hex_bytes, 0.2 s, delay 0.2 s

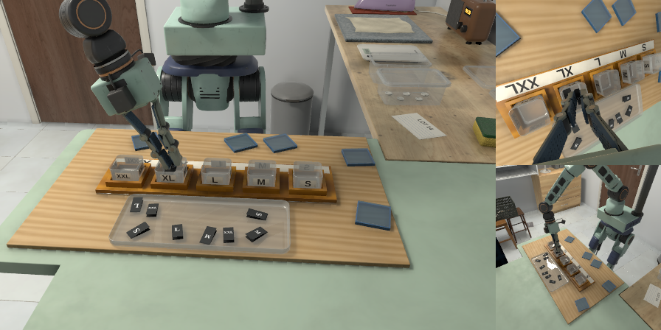R -151 420 649, 38 93 -3, 92 -38 -7, 11. Base. Camera 492, 0 56 83, 100 0 0

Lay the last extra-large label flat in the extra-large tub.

8037FB804800800800EF0800800800
